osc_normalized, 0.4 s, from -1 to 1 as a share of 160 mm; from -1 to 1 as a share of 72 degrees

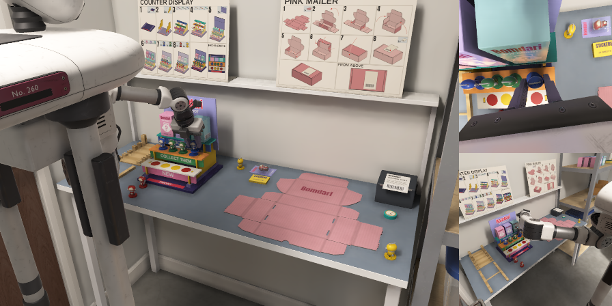R 835 120 155, 42 6 -90, 14 -99 0, 32. Base. Camera -312 -653 737, 80 43 -41, 46 -89 -4

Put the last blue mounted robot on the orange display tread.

[0.006, 0.045, -0.018, -0.002, -0.001, -0.065, 0.45, 0.000, 0.000, 0.000]
